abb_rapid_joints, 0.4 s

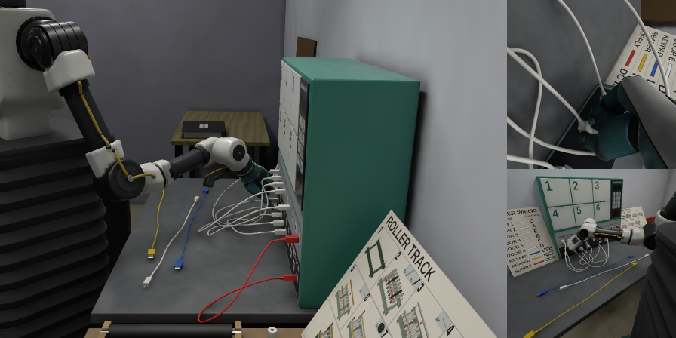R joints 7 19 94 14 -57 -60, 509 -396 873, 34 -59 -73, 70 68 -22, 1, tips 15 35 125, 16 58 126, 6 45 64, -10 43 57, -22 42 52. Torso joints 432. Base. Camera -534 -1291 1386, 70 65 -28, 68 -73 2
MoveAbsJ [6.7,19.4,93.9,14.0,-56.5,-60.0], vmax, fine, tool0;
g_MoveTo 1.1;
Set_thumb [15.1,35.3,124.7];
Set_index [16.1,57.7,125.9];
Set_middle [6.3,45.1,64.4];
Set_ring [-10.4,42.7,57.2];
Set_little [-21.6,41.5,52.2];
Set_torso [431.8];
Set_base [0.0,0.0,0.0];

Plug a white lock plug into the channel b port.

MoveAbsJ [7.9,20.4,92.6,16.3,-57.2,-62.3], vmax, fine, tool0;
g_MoveTo 0.0;
Set_thumb [19.1,71.3,106.7];
Set_index [23.1,22.7,106.9];
Set_middle [6.2,45.0,64.1];
Set_ring [-10.6,42.8,56.7];
Set_little [-21.6,41.5,51.1];
Set_base [0.0,-0.1,0.0];
